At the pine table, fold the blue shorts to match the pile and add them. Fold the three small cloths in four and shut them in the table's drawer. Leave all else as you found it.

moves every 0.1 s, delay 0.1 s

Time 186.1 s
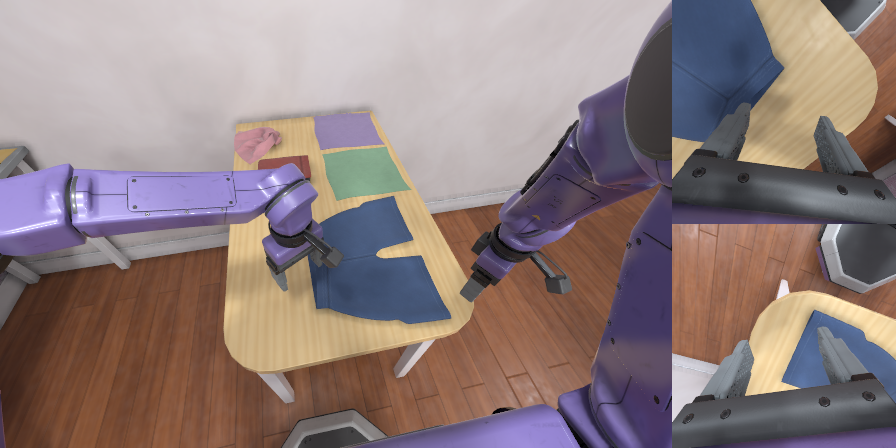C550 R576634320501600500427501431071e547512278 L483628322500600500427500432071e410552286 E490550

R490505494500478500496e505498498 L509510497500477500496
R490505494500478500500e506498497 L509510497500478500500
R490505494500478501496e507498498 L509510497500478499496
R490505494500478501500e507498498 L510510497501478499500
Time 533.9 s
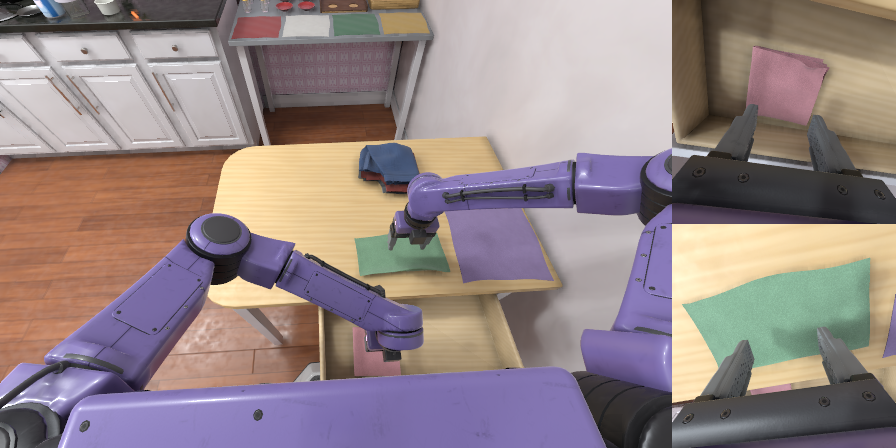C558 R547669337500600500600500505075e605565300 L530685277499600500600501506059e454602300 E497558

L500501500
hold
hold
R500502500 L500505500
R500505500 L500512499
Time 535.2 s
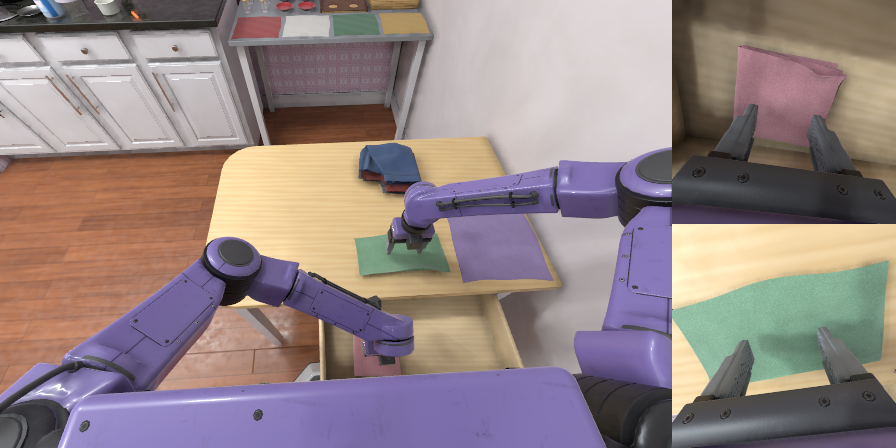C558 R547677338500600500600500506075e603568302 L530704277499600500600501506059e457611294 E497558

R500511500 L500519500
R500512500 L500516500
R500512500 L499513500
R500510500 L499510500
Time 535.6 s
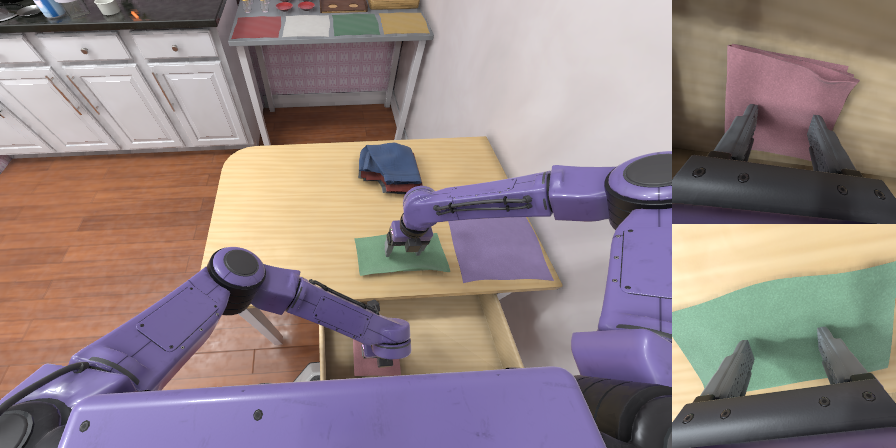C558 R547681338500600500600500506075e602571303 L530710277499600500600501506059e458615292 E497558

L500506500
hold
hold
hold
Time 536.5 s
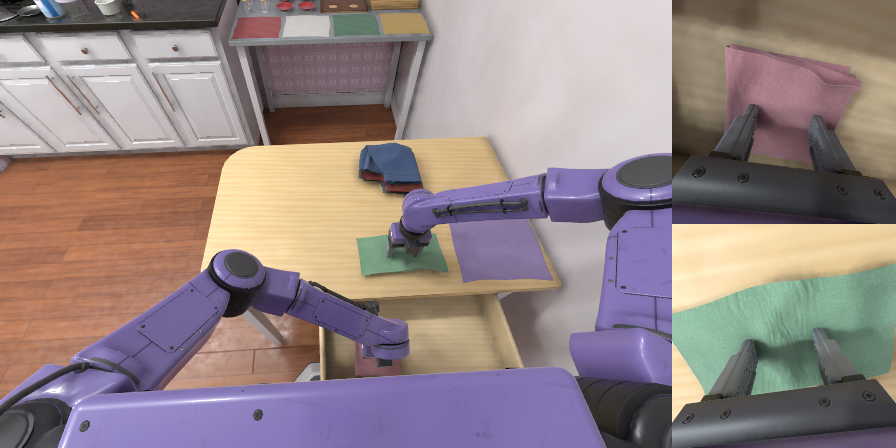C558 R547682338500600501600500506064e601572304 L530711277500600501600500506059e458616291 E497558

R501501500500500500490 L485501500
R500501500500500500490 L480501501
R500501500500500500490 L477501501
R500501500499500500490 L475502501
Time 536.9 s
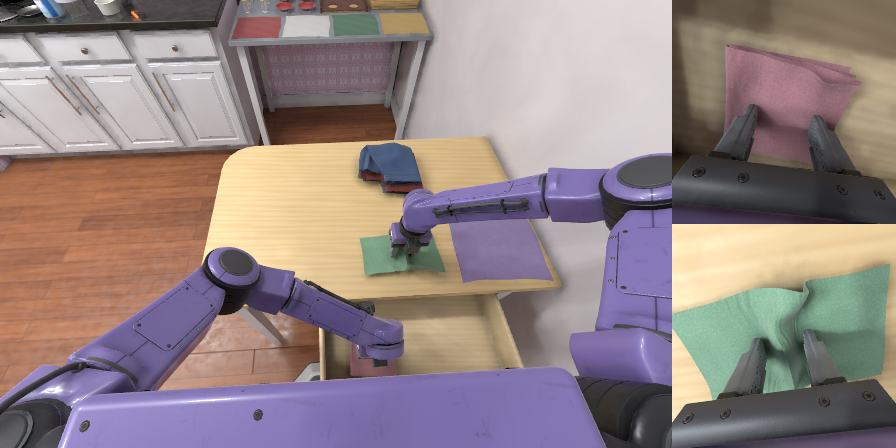C558 R547682338500600501600500506044e601572304 L526711277500600501600500506059e454615292 E497558

R500501500499500500490 L475502500
R500501500500500500490 L475501500
R500501500500500500490 L476501501
R500501500500500500490 L479501501
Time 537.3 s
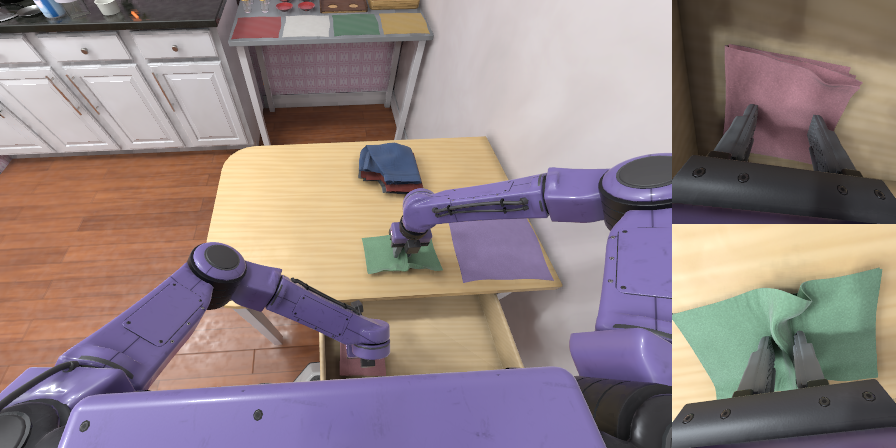C558 R547682338500600500600500506025e601572304 L519711277500600501600500506059e448615294 E497558

R499501500500500500494 L484501501
L490501500
hold
R500501500 L497501500
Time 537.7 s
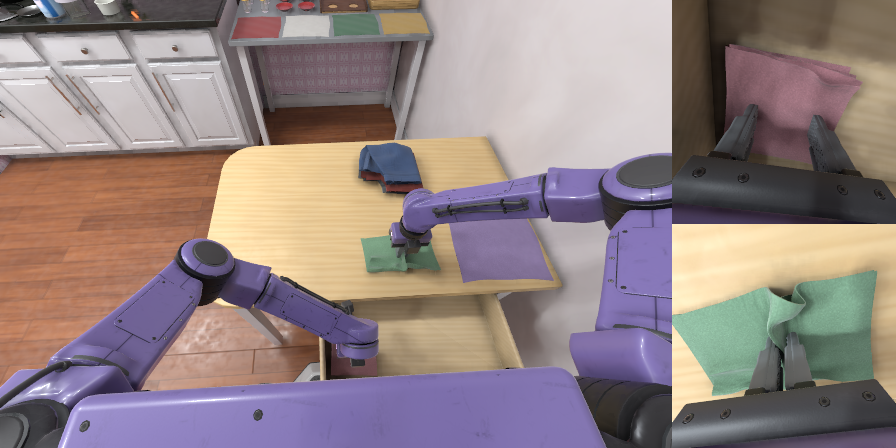C558 R547682338500600501600500506010e601572304 L514711277500600501600500506059e444614295 E497558

R500501500500500500495
R500501500500500500495
hold
L498497500
L498491500
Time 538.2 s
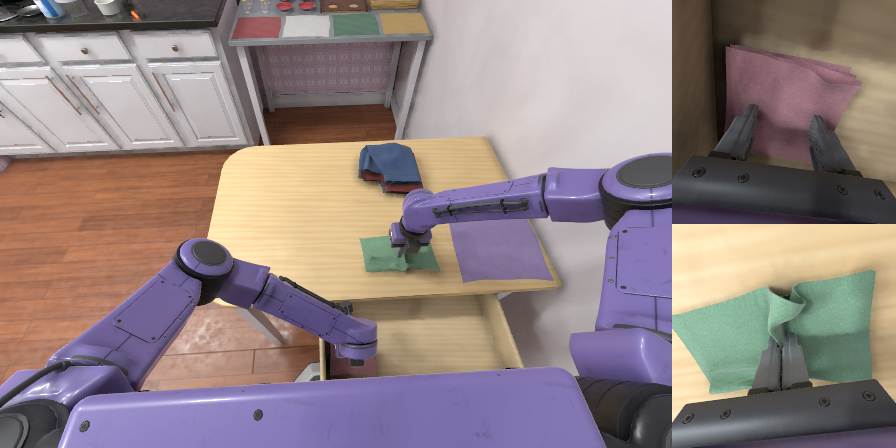C558 R547682338500600501600500506006e601572304 L513711277500600501600500506059e443614295 E497558

L499480500
L500472501
L500475500
hold
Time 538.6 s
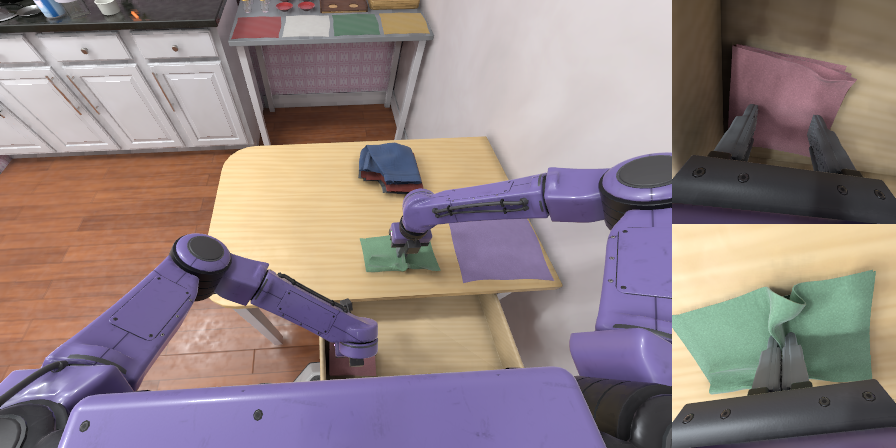C558 R547682338500600501600500506006e601572303 L513706277500600501600500506059e443611297 E497558

hold
hold
hold
R500496500 L500494501
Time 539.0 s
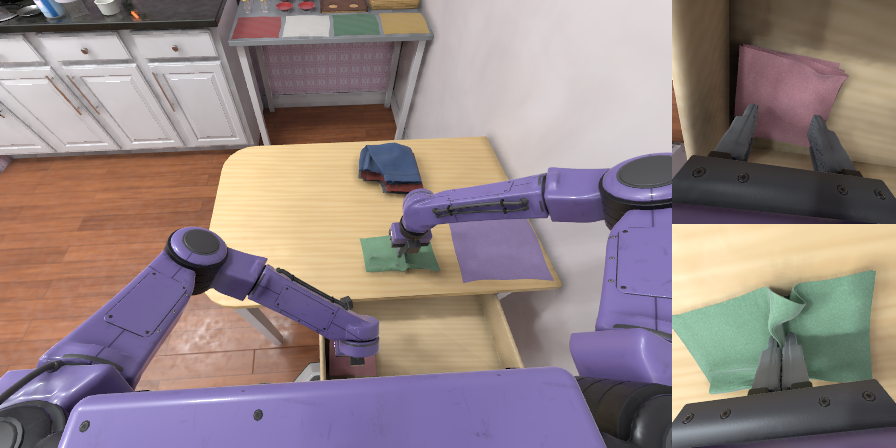C558 R547682338500600501600500506006e601572304 L513702277500600501600500506059e442609298 E497558

R500490500 L500488501
R500481500 L500478501
R499474500e508488494 L499472500500500500497
R499470500 L498467500
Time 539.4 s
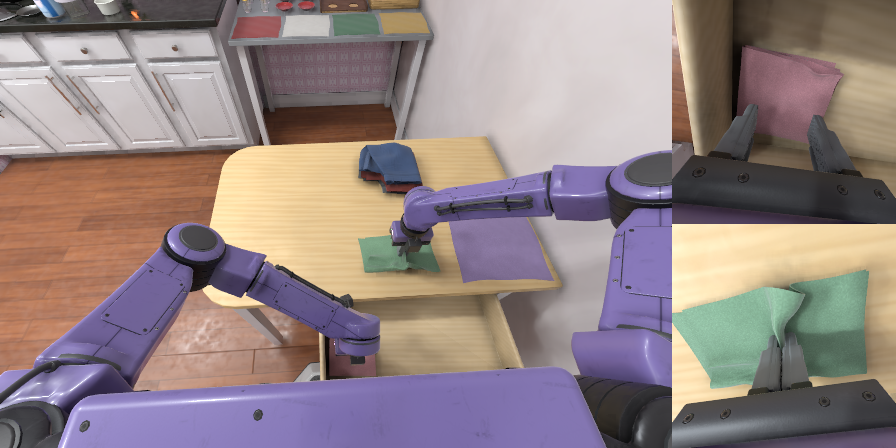C558 R547679338500600501600500506006e602571303 L513698277500600501600500506059e441607299 E497558

R499469499 L496465500500500500496
R500470500499500500500 L496465501500498500500
R500469499498500500500 L494465503500495500500
R501469497497500500500 L491464507499490500500
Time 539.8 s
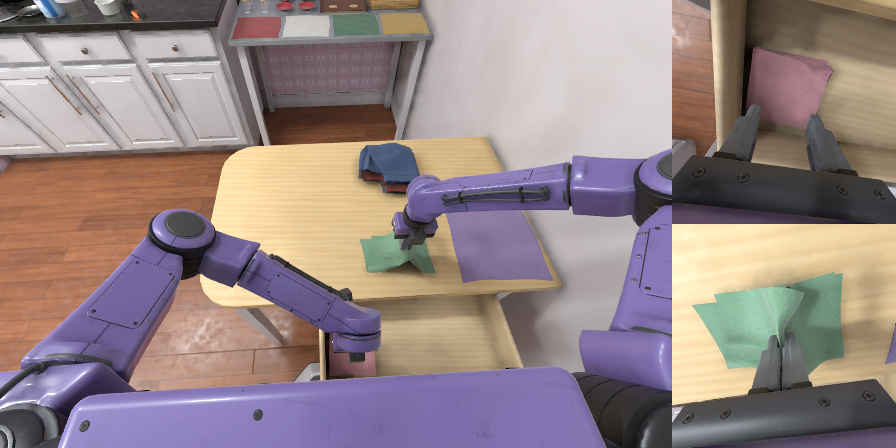C558 R547670338500600501600500506006e604566301 L512688277500600501600500507054e439601301 E497558

R502468495497500500500 L488463512499487500496
R503468493496500500500e509487490 L485463518500484500500
R504470491496500500500e510489489 L483465521500484500500
R505475489496500499500e509491490 L482470524500483500500
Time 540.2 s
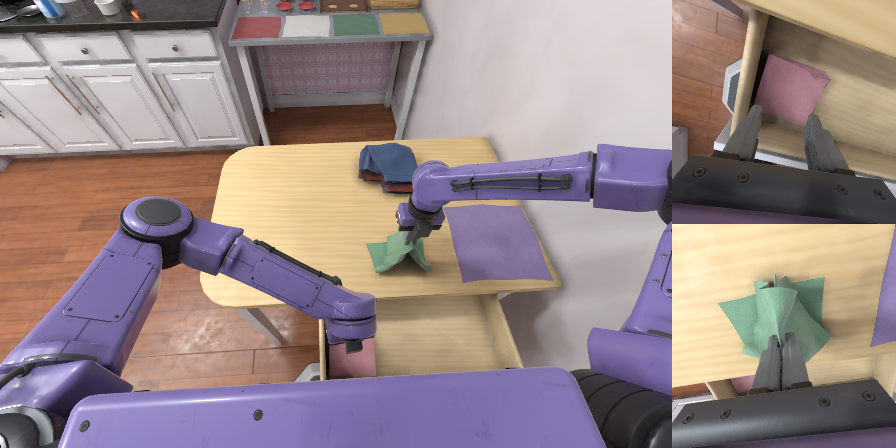C558 R548659336500600497600500506006e607561298 L508676281500600500598500521050e433595303 E497558

R507481487495500499500 L482475526500482500497
R509487482494500498500 L483480530500480500500
R511491475493500497500 L483484533500479501500
R515494465493499496500 L483487537500477501500
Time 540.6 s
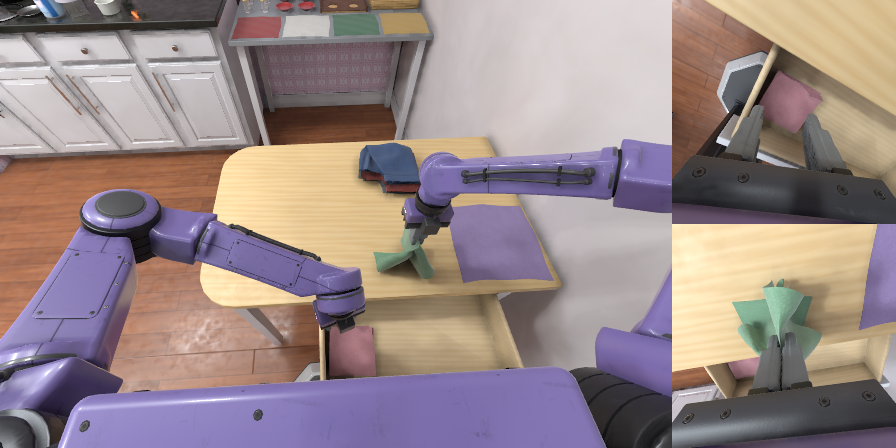C558 R551653332501600492600499506006e610558294 L503668289500600500592499540047e424590303 E497558

R518495457493499496500 L482489540500477500500
R521497450492499496500e520499478 L482490543500476500500
R522497446492499496500e522501475 L482491545500476500496
R522497444492499495500e523503473 L484492545500476500500
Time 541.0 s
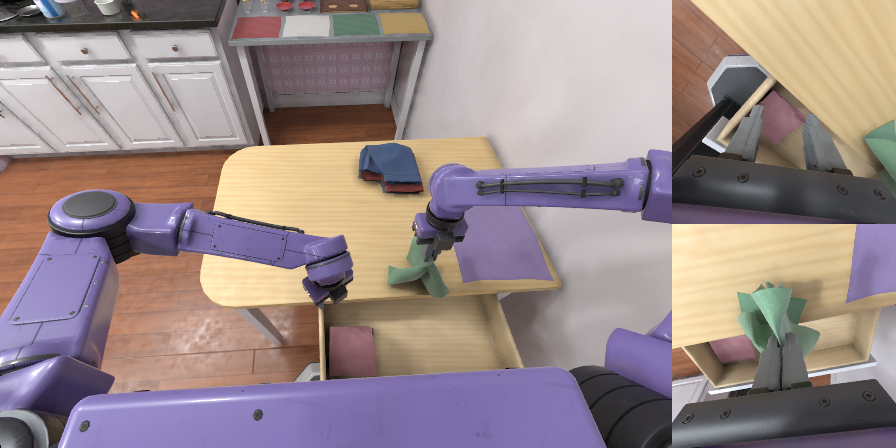C558 R556652319505599485600496507006e615556289 L497664302500600500578500562047e416588301 E497558

R522498444492499495500 L486493545500476500500
R521499448492500495500 L488496542500476500500
R520501453493500496500 L491497539501476500500
R519506460495499496500 L496499537501476500500
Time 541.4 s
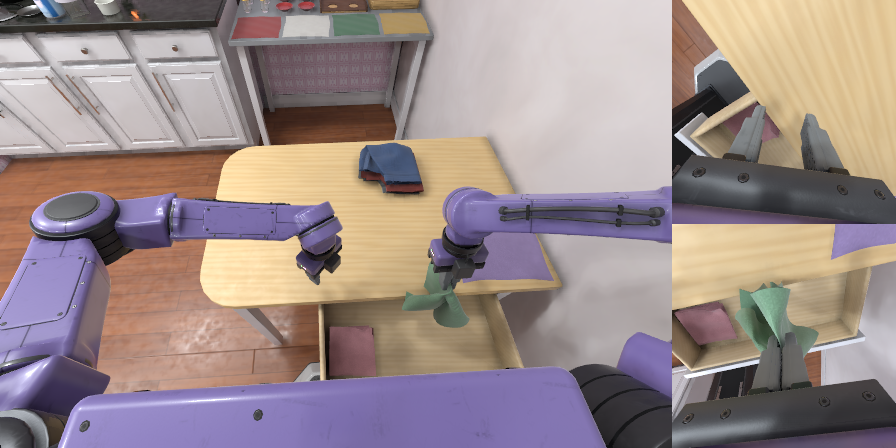C558 R564651302510597477599491508006e622557280 L492662316500600500559500581043e412588300 E497558

R518514464496499496500 L501499535501476500500
R517523468497499495500 L506500534500476500500
R516530471498499495500e506516495 L510500532500477500500
R514534475500499495500 L511500527500477500500
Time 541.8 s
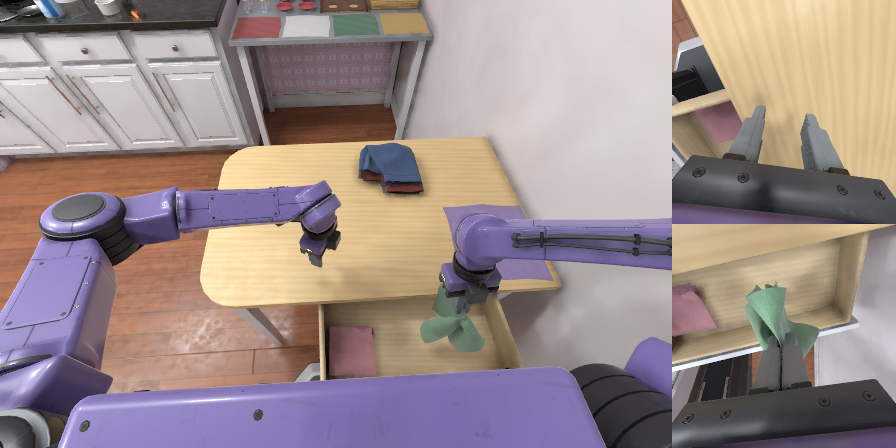C558 R569656290515595473599487510006e627561274 L492662327500600500536500593043e414589300 E497558

R512536478502499496500 L511500522500478500500
R510536482506499497500 L509500515501480500500
R508535485509499497500 L508500511501483500500
R506535489512499498500 L506500508501485500500
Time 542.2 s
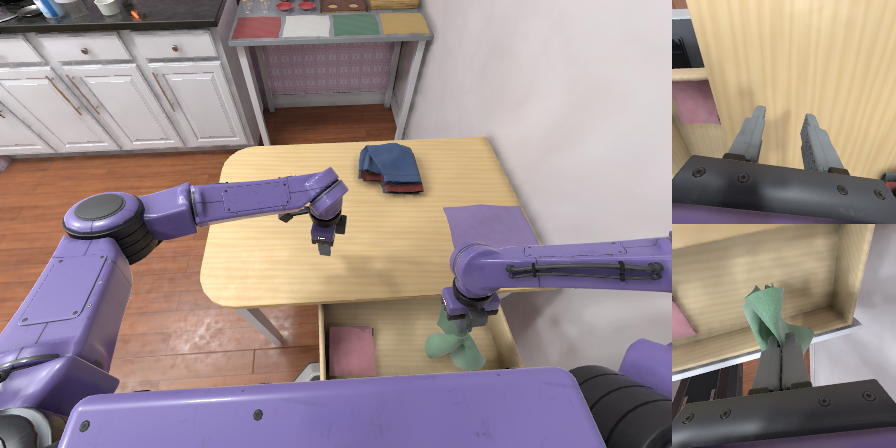C558 R573667284519595476598483510006e627566274 L496662334500600500513500599043e420591302 E497558

R505535491514499498500e501517502 L506499507500486500500
R504532494512499499500e501517502 L504499505500488500500
R502526497510500499500 L503500503500491500500
R501516499 L502500501500494500500
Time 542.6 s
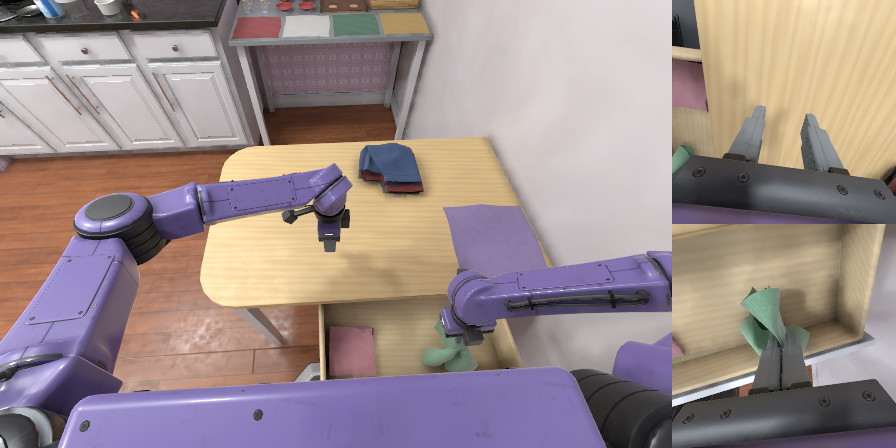C558 R575678281521597489598480509006e627571275 L498662336500600500498500600043e422592302 E497558

R500508500504500500500
hold
hold
hold
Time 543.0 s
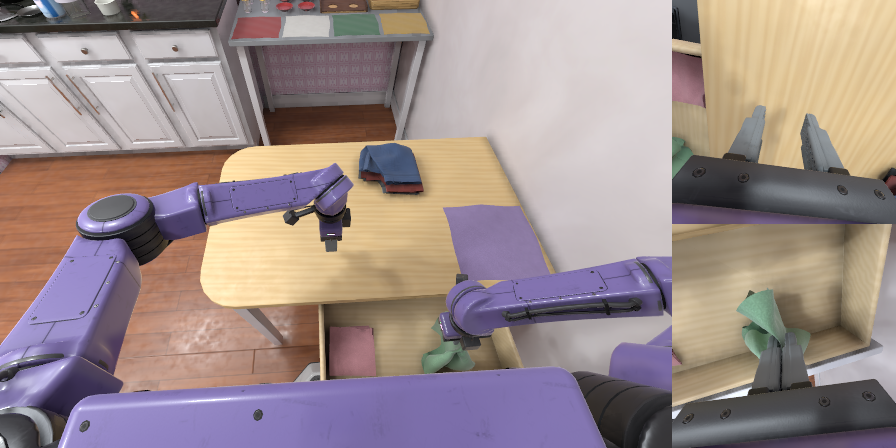C558 R575681281521598493598480508006e627573276 L498662336500600500494500600043e423592302 E497558

hold
hold
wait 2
R500493500497500500500
R499486501494500501500
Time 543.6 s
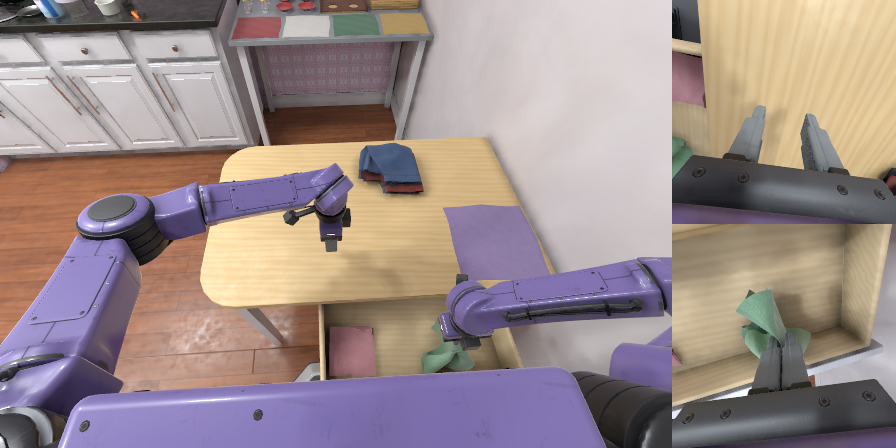C558 R575681281521598493598480508006e627573276 L498662336500600500494500600043e423592302 E497558

R498475502490501502500
R497467504487501503500
R496461505485501504500e505486486
R494459507484501504500e503486491
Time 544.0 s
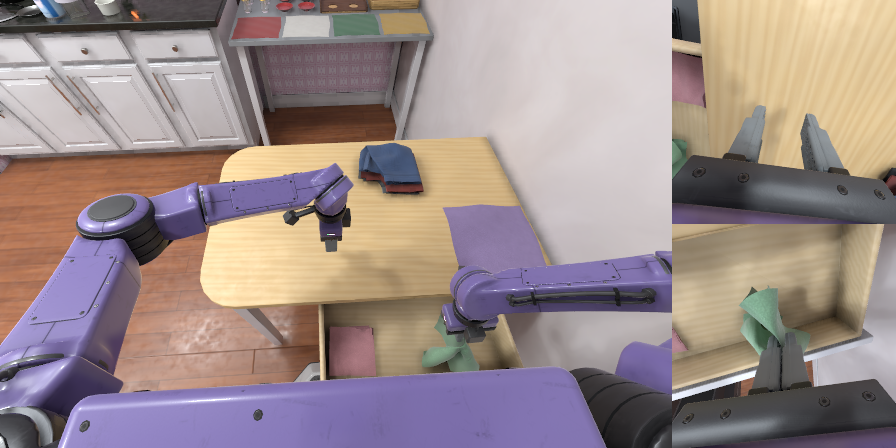C558 R575674282519597483598482509006e628570274 L498662336500600500494500600043e423592302 E497558

R493457509486501504500
R492456512488501504500
R491455514491501504500
R488454516493501504500
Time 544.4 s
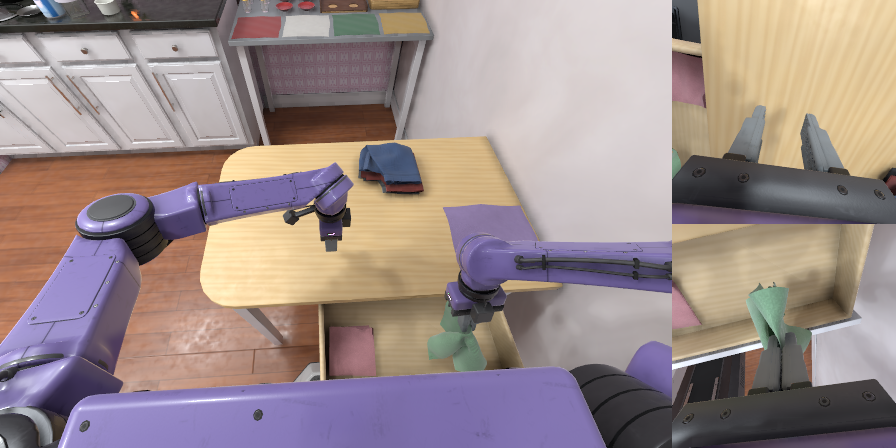C558 R573660284515594469599488510006e629565270 L498662336500600500494500600043e423592302 E497558

R486455518494501503500
R485457521495501503500
R484461525498501503500
R483466528502501503500
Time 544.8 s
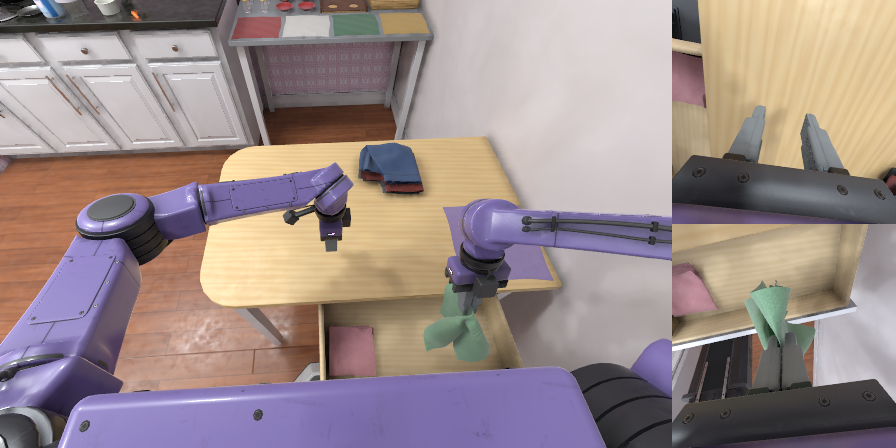C558 R569646290511592463599492509006e627559272 L498662336500600500494500600043e423592302 E497558

R483469533507501504500e493486506
R482472536511501504500e493487505
R482473541514501504500e493488505
R481475544515501503500e489486509
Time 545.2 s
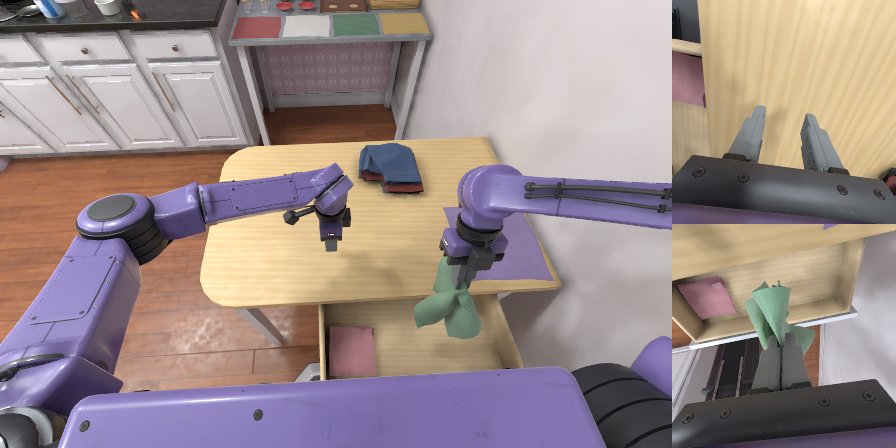C558 R563636300507595470600495508006e625553274 L498662336500600500494500600043e423592302 E497558

R480477548515501503500e487486512
R478478551515501503500e484487516
R477481555515500503500
R477483556515500503500
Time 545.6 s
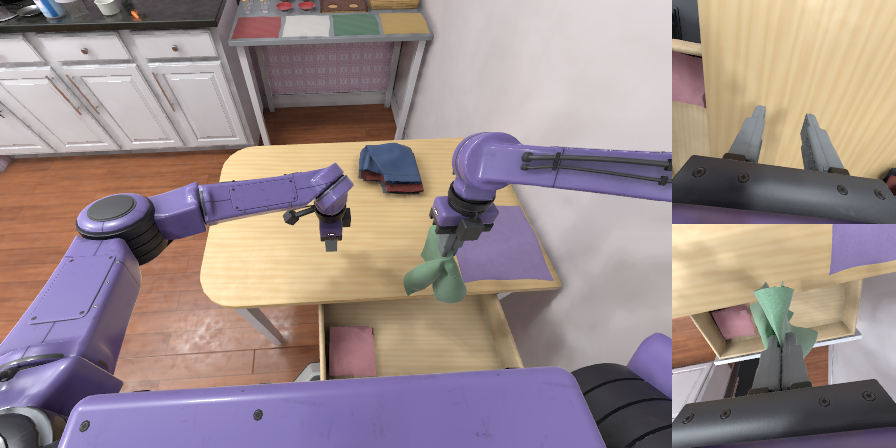C558 R556629316504599485600497506006e621548277 L498662336500600500494500600043e423592302 E497558

R480487550513500503500
R484490541510500503500
R490494526
hold
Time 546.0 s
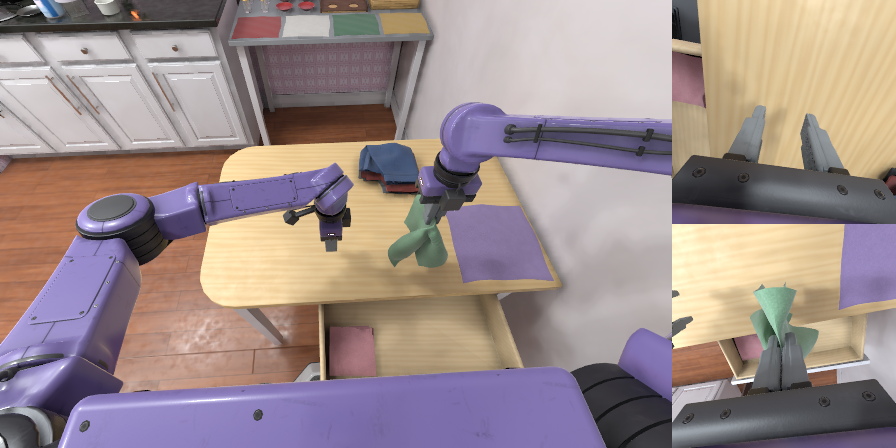C558 R550625331500600498600500506006e615545283 L498662336500600500494500600043e423592302 E497558

R498499505
R500500501501501500500
hold
R500500500
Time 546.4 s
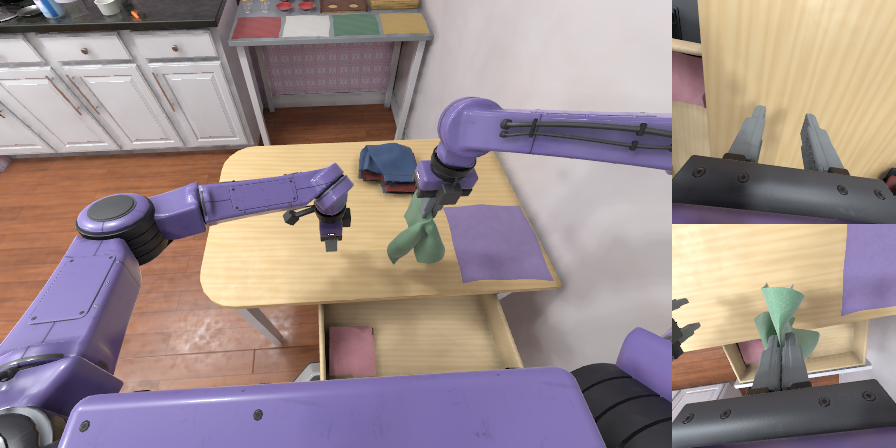C558 R549624333500600500600500506006e613545285 L498662336500600500494500600043e423592302 E497558

hold
hold
hold
hold
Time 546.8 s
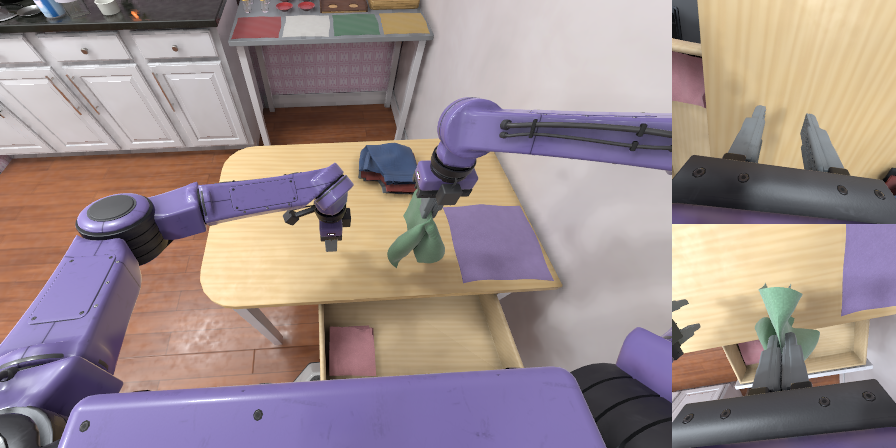C558 R549624333500600500600500506006e613544285 L498662336500600500494500600043e423592302 E497558

hold
hold
hold
hold
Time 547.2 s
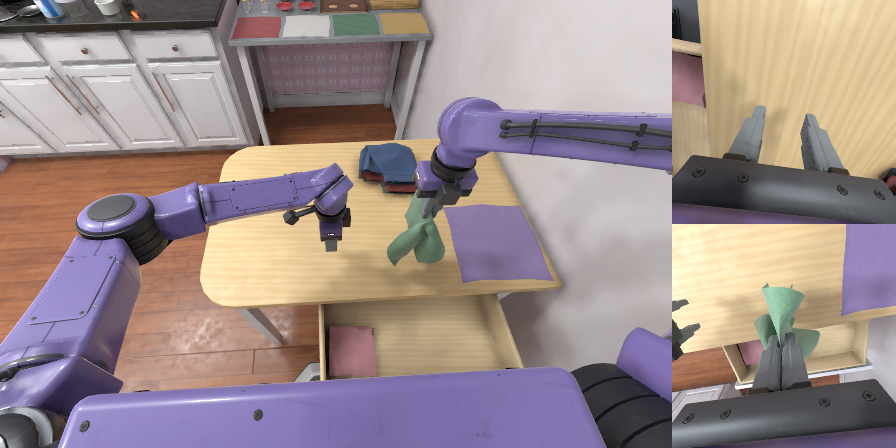C558 R549624333500600500600500506006e613544285 L498662336500600500494500600043e423592302 E497558

hold
hold
hold
hold
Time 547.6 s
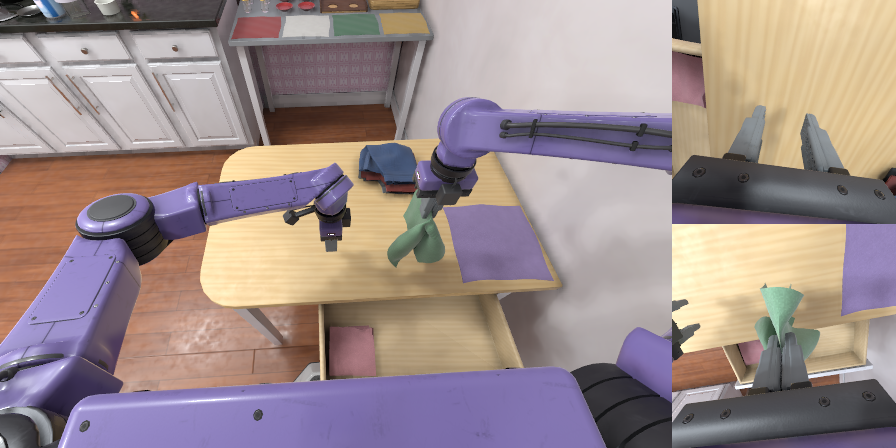C558 R549624333500600500600500506006e613544285 L498662336500600500494500600043e423592302 E497558

hold
hold
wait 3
R496503495
R492508490
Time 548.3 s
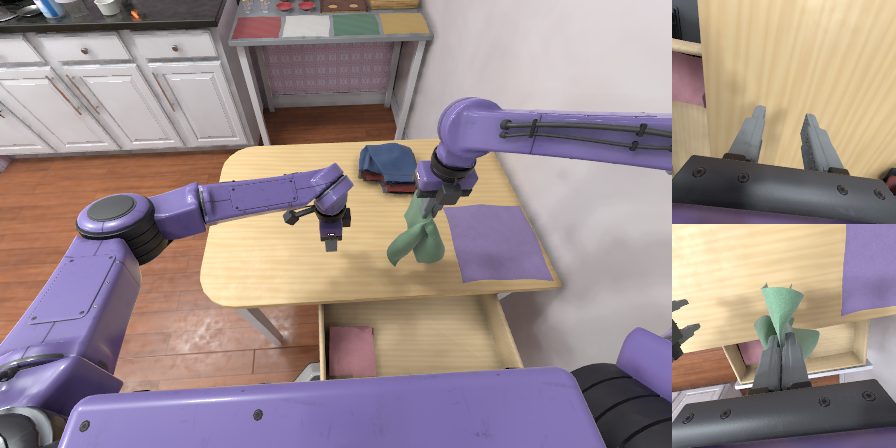C558 R549624333500600500600500506006e613544285 L498662336500600500494500600043e423592302 E497558

R486514484
R481518481
R480521484501500500500
R480523489e490505514
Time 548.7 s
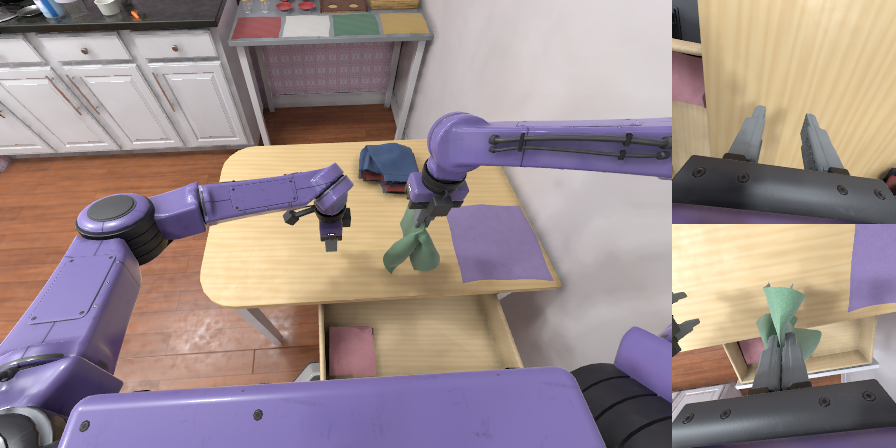C558 R545628328500600500600500506006e612544286 L498662336500600500494500600043e423592302 E497558

R482523496502500500500
R484523501503500501500
R488521506504500501500
R491520510505500501500
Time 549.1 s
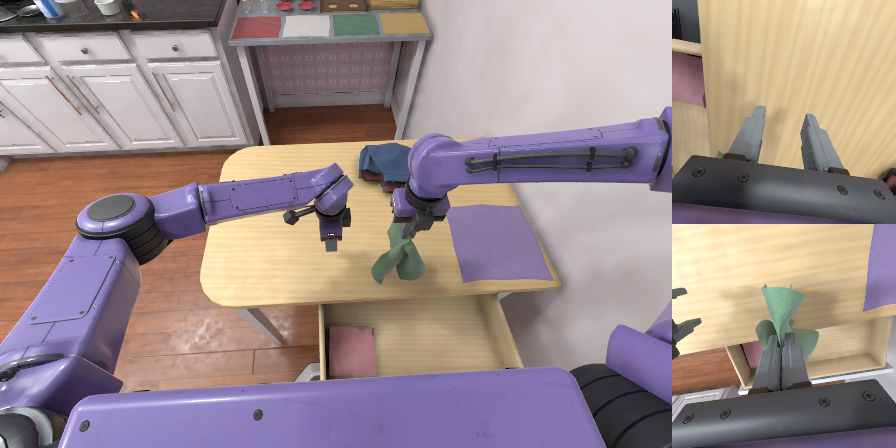C558 R539636327500600502600500506006e608545291 L498662336500600500494500600043e423592302 E497558

R493518517507500500500
R494516523509500500500
R495516529510500500500
R495516532510500501500
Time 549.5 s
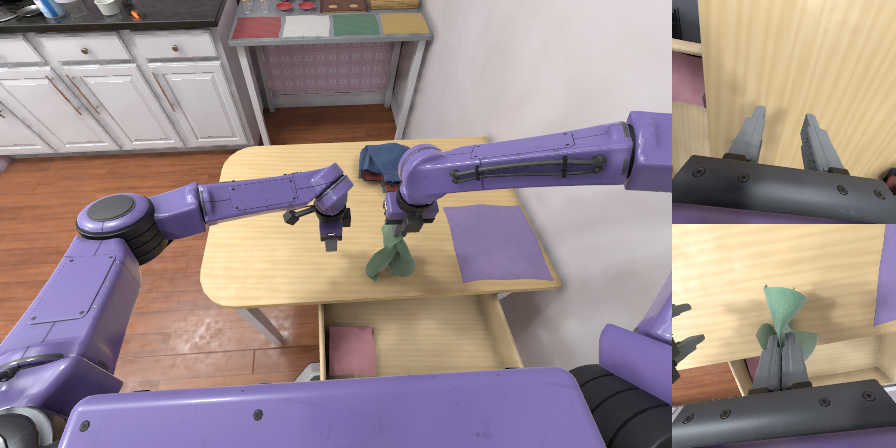C558 R537642332500600510600500506006e605547295 L498662336500600500494500600043e423592302 E497558

R495519533511500501500e491512512
R496521532512500501500e491514512
R497525531512500501500e490517513
R497528531512500501500e489516513
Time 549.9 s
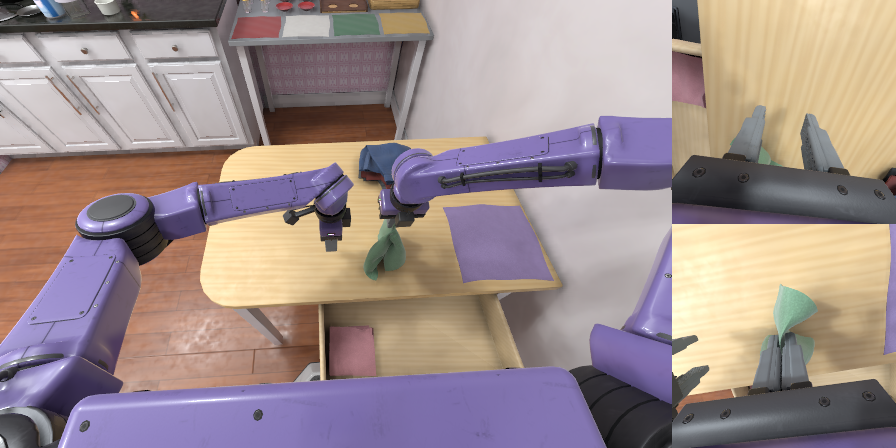C558 R535648342499598521600500506006e601550299 L498662336500600500494500600043e423592302 E497558

R498531531513500501500e489519513
R498532530513500501500e489521513
R499532528512500500500e490522512
R499531526511500500500
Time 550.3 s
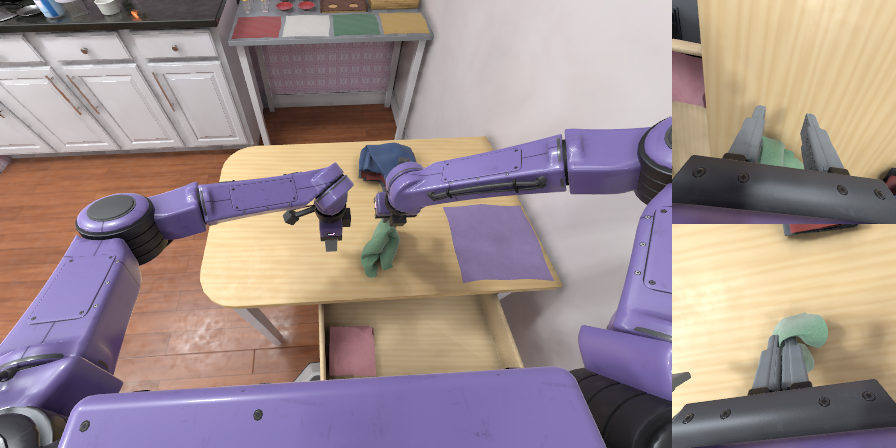C558 R534657352498594534600500506006e598556303 L498662336500600500494500600043e423592302 E497558

R499530525509500500500
R499530525509500501500
R499530524508500501500
R499530522508500501500
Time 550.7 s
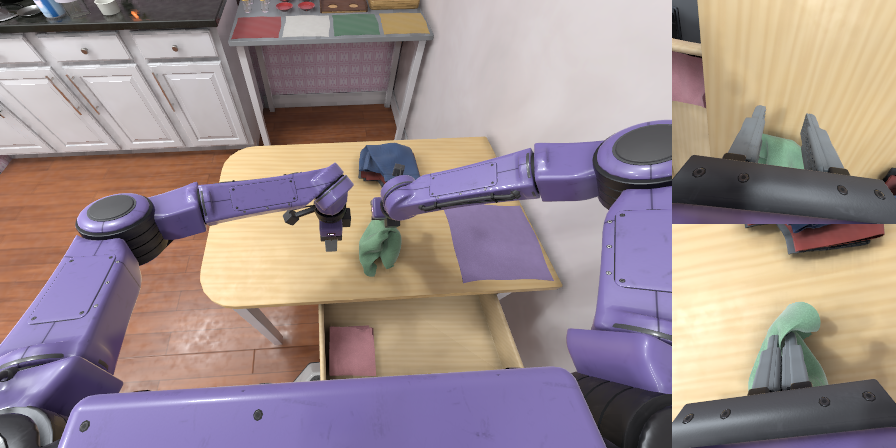C558 R534667360497590543600500506006e593563307 L498662336500600500494500600043e423592302 E497558

R500526519507500500500e491525506
R500520514506500500519
R500512509
hold
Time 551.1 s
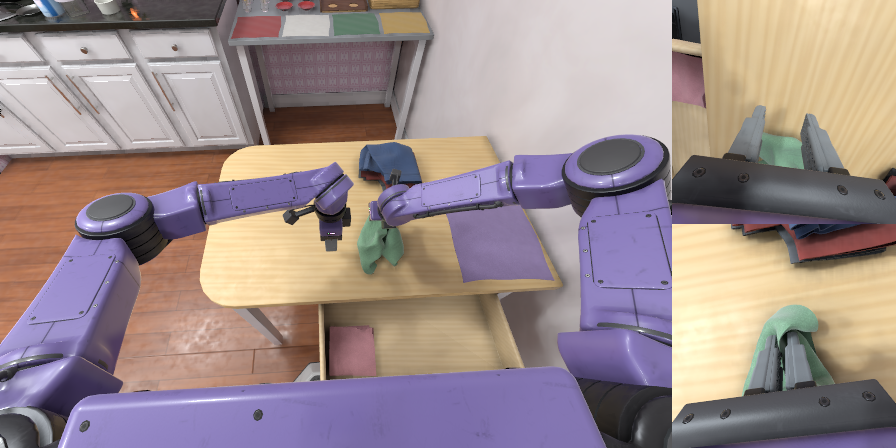C558 R533675366497587549600500506024e590570309 L498661336500600500494500600043e423591302 E497558

hold
R500500500501500500525
R500499500
R500495500
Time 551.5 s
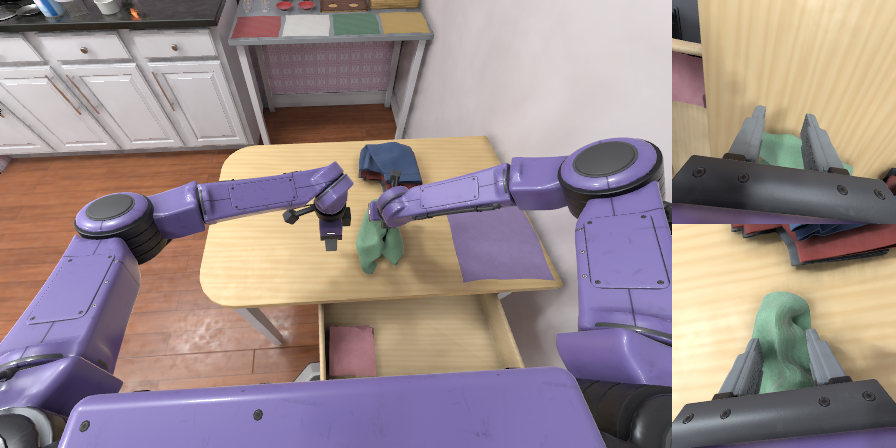C558 R533675367497586550600500506050e590571309 L498661336500600500494500600043e423591302 E497558

R500484500
R500474500
R500476500
hold
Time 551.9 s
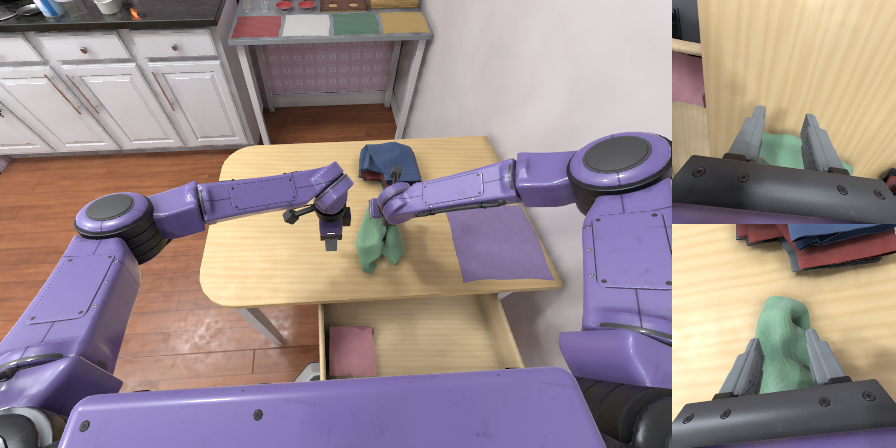C558 R533670367497586551600500506050e590569308 L498661336500600500494500600043e423591302 E497558

hold
R500499500
hold
hold
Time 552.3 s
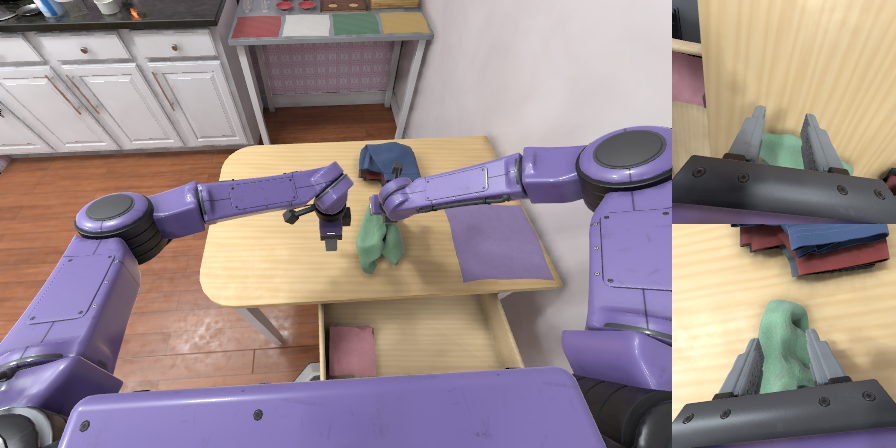C558 R533668367497586550600500506050e591566308 L498661336500600500494500600043e423591302 E497558

R502496499497502501500
R505493498493505501497
R509488496489509502500
R511486492485512502500e506488496
